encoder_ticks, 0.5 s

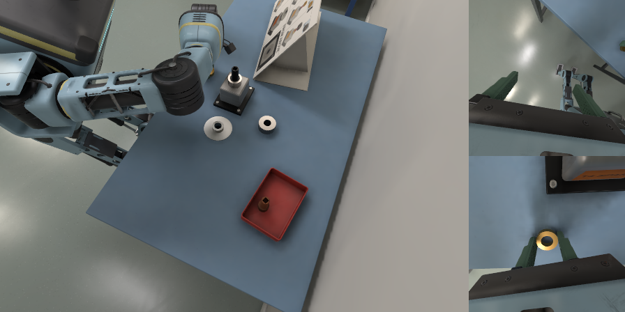R joints 128 1 -102 93 98 -78 102, 427 75 864, -1 0 -100, -20 -98 0, 40. L joints 51 114 8 129 126 -97 39, 301 384 1082, 0 0 -100, 0 -100 0, 110. Torso joints 365. Base. Camera 526 -622 1616, 0 44 -90, 100 3 2
3502,2056,886,3108,3158,1165,3212,40,2628,3344,2135,3520,3486,945,2490,110,365,0,0,2048

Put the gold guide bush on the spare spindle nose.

3563,2076,943,3101,3224,1104,3185,32,2625,3343,2134,3522,3483,947,2491,110,367,0,0,2048
